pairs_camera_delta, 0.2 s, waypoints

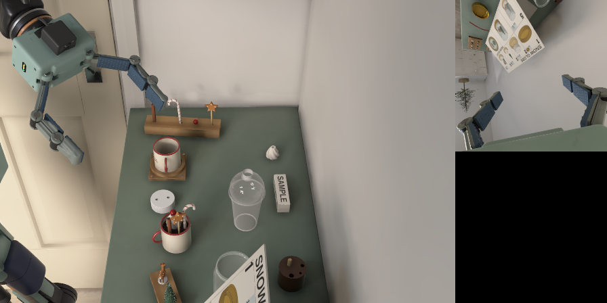R -140 -27 806, 67 73 -13, 66 -51 55, 138. Camera 1842, 1 -72 -69

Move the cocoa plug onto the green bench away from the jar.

grip=-40
